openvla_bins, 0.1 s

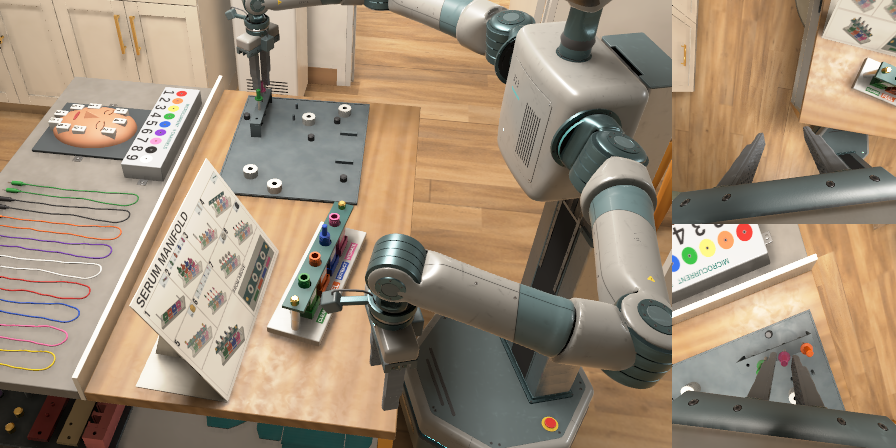R -217 -408 1964, -1 73 69, 59 -55 59, 28. L 75 244 1056, -1 72 69, -19 -68 71, 71. Base. Camera 1181, 2 -72 -69

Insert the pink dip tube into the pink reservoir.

128 128 128 128 128 128 17 128 128 128 128 128 128 141 128 128 128
